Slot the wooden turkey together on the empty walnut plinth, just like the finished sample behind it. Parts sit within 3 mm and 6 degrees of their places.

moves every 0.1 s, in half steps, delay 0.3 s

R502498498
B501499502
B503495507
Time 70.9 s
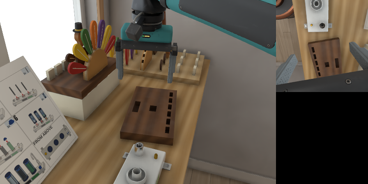C531 R507571385500600500401500512110

B507489515
B512482523
B516476531
B520471538
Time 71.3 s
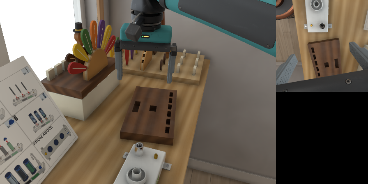C531 R507571385500600500401500511110

B523467545
B527463551
B530458558
B533454564
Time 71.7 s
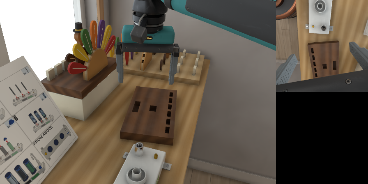C531 R508571382500600500400500502110

B536450569
B539447573
B541444577
B543442581
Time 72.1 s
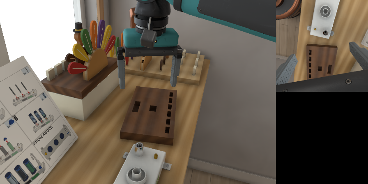C531 R509571377500600500401500485110

B545440584
B546438586
B547438586
B547438587
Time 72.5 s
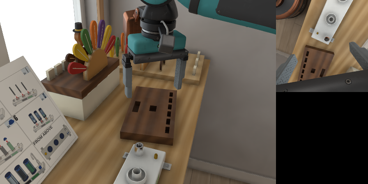C531 R512571370500600500407500464110

B547438587
B546438586
B545440584
B544441582
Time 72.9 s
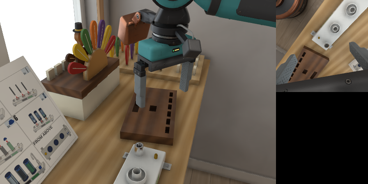C531 R517571364500600500419500442110

B542443579
B540446575
B537449570
B535453565
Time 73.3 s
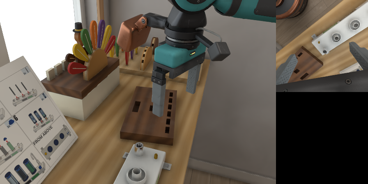C531 R523571360500600500435500424110

B531456560
B528461554
B524465548
B521470541
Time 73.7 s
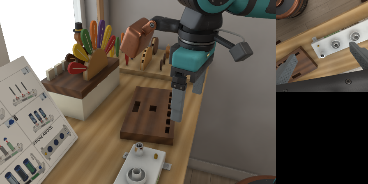C531 R529571358500600500451500413110

B517475534
B513481526
B509487518
B505492510
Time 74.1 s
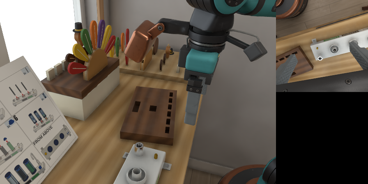C531 R533571356500600500462500407110

hold
hold
hold
hold
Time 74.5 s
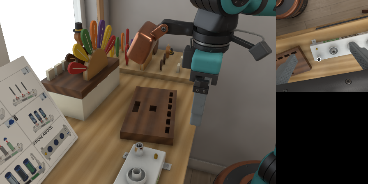C531 R535571356500600500467500406110

hold
E501506
E503527
E508560
E512595
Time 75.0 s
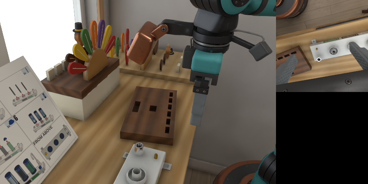C531 R535571356500600500467500406110

E516624
E518639
E518639
E516622
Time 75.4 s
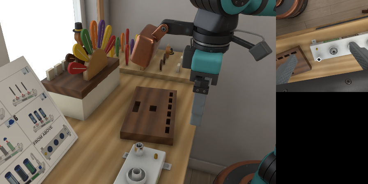C531 R535571356500600500467500406110

E511592
E507555
hold
hold
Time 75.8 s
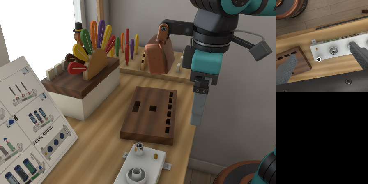C531 R535571356500600500467500406110

hold
hold
hold
hold
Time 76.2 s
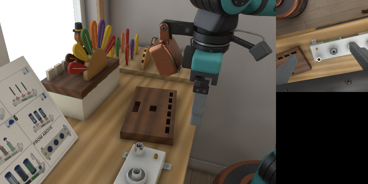C531 R535571356500600500467500406110

R496496512
R483492525
R462486549
R441480574501500502500
R425474594501500504500
R415468608502500506500
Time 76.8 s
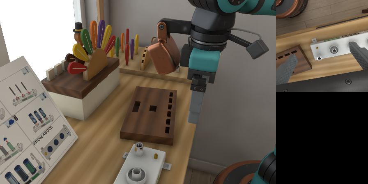C531 R533571358500600500467500406110

R411464614503500508500
R408460619503500509500
R406462620503500509500
R406462620503500509500
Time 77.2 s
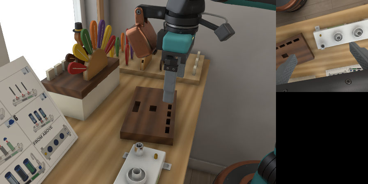C531 R521567372499600500467500406110

R406462620505500509500
R405464620505500509500
R405464622505500509500
R405466622503500509500
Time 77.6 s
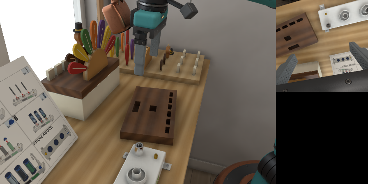C531 R506561391494600501467499406110

R407470622503500509500
R407472622503500509500
R406476620503500509500
R404478620503500509500
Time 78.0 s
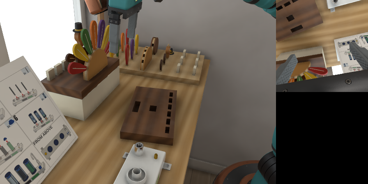C531 R491556409490599503467500406110

R405482622503500509500
R405486622505500509500
R405492622505500509500
R404498620505500509500
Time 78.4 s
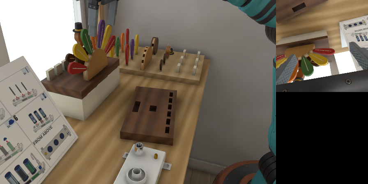C531 R475552428486599504467499406110

R405504622503500509500
R404512620503500509500
R406522620503500508500
R409534614503500508500
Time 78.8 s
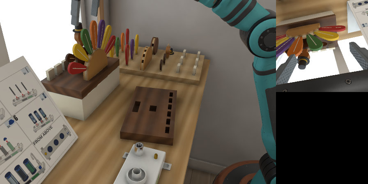C531 R460552447481598506467500406110

R415550604
R429560588502500506500
R450558562
R473548537
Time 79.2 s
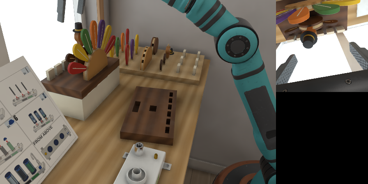C531 R444556466477597507467500406110

R489530517
hold
hold
hold
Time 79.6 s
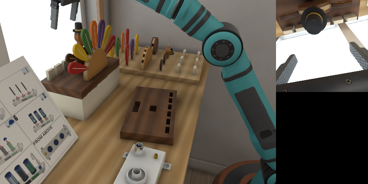C531 R436565476476597508467499406110

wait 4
R504496501
hold
R504494501
hold
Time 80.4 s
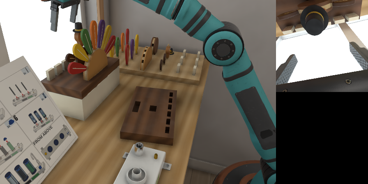C531 R436566476475597508467500406110

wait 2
R508494510500500500460
R515490524500498500460
R529486553502496499460
R546482577501492497500
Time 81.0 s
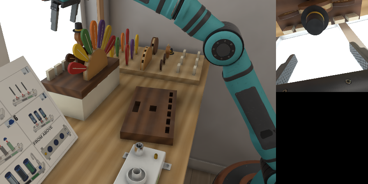C531 R436566476475597508467500406110

R570486594503484497500
R592494600504478494500
R610504594506470494460
R622510583506464492460
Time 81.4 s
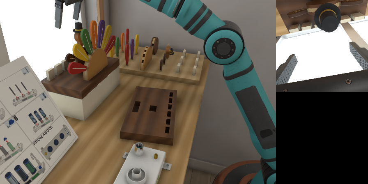C531 R439564483476597508469500405110

R629520573508458490465
R633524564508456488500
R637530557507456489500
R639532549506456490500
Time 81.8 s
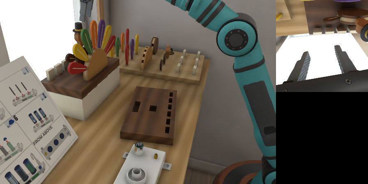C531 R454565498478597507483503402041

R639536544506456490500
R641538541505456490500
R640540536505456491500
R640542532504456491500
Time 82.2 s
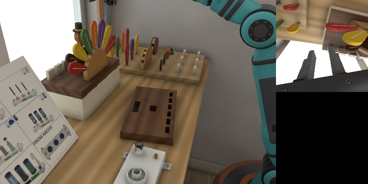C531 R475569508482598506507507401028

R641544530505456489500
R640544528506456489500
R641546525505456489500
R642546524503456490500
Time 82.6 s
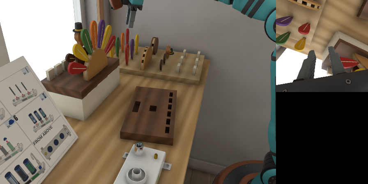C531 R497576514485599504532509406028

R641546522502456492500
R641548522501456491500
R642548520502456491500
R641550519501456490500
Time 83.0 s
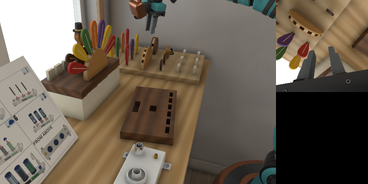C531 R519584519489599504554509416028

R642550519501456490500
R641550519502456490500
R640550520501456492500
R637550519500456493500
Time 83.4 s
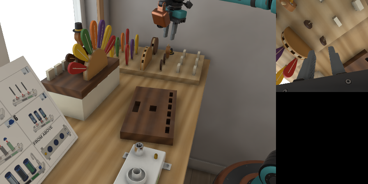C531 R541592522493600502573507432028

R638552520500460493500
R637552521501464493500
R630552522499474494500
R618548523500482496500
